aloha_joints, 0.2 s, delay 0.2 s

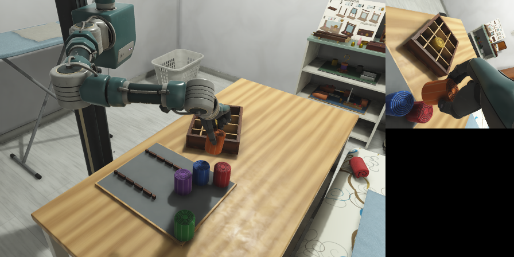R joints 88 66 -86 76 129 -76 -95, 566 -317 170, 26 8 -96, -9 99 6, 34, tips 17 22 125, 21 71 125, 4 71 126, -10 40 66, -21 39 59. Torso joints 633. Base. Camera 688 -1043 689, -21 80 -56, 96 28 4
[1.538, 1.148, -1.509, 1.322, 2.249, -1.322, -1.659, 0.36, 0.017, 0.022, 0.125, 0.021, 0.071, 0.125, 0.004, 0.071, 0.126, -0.010, 0.040, 0.066, -0.021, 0.039, 0.059, 0.633, 0.000, 0.000, 0.000]

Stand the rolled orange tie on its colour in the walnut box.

[1.534, 0.901, -1.511, 1.330, 2.280, -1.398, -1.747, 0.33, 0.017, 0.024, 0.125, 0.021, 0.070, 0.126, 0.004, 0.071, 0.126, -0.010, 0.040, 0.065, -0.021, 0.039, 0.059, 0.634, 0.000, 0.000, 0.000]
